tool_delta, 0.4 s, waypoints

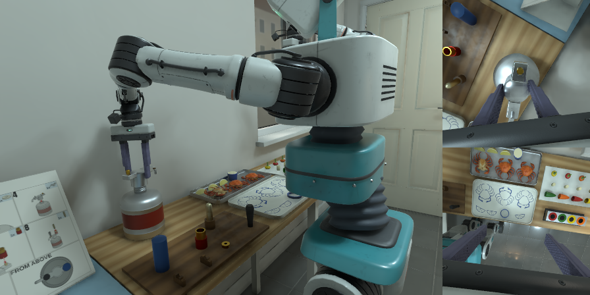R 313 -41 1110, 0 100 0, 66 0 75, 128. L -290 238 813, 0 100 0, -99 0 10, 53. Base. Camera 441, -1 20 98, 100 6 0

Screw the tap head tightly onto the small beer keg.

R500500500 L500499513500500502490 B500500500
